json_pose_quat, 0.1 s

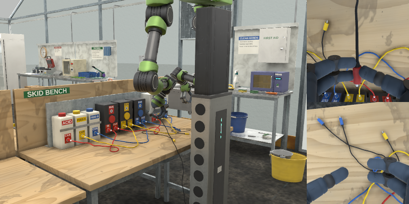R 259 -329 203, -26 0 -97, 0 100 0, 27, tips 0 -23 129, 12 22 130, -12 21 131. L 196 103 166, 21 -16 -96, 23 97 -11, 4, tips 0 10 126, 12 -11 129, -12 -12 130. Base. Camera -920 1420 546, 65 -74 -16, -75 -66 0
{"right": {"position": [0.259, -0.329, 0.203], "rotation": [0.131, 0.001, -0.991, -0.001], "gripper": 0.027, "thumb": [0.000, -0.023, 0.129], "index": [0.012, 0.022, 0.130], "middle": [-0.012, 0.021, 0.131]}, "left": {"position": [0.196, 0.103, 0.166], "rotation": [0.113, 0.107, 0.985, -0.070], "gripper": 0.004, "thumb": [0.000, 0.010, 0.126], "index": [0.012, -0.011, 0.129], "middle": [-0.012, -0.012, 0.130]}, "base": [0.000, 0.000, 0.000]}

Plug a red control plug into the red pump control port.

{"right": {"gripper": 0.028, "thumb": [0.000, -0.023, 0.130], "index": [0.012, 0.022, 0.131], "middle": [-0.012, 0.022, 0.131]}, "left": {"position": [0.232, 0.102, 0.202], "rotation": [0.145, 0.115, 0.981, -0.061], "gripper": 0.000, "thumb": [0.000, -0.001, 0.119], "index": [0.012, 0.000, 0.123], "middle": [-0.012, 0.001, 0.123]}}
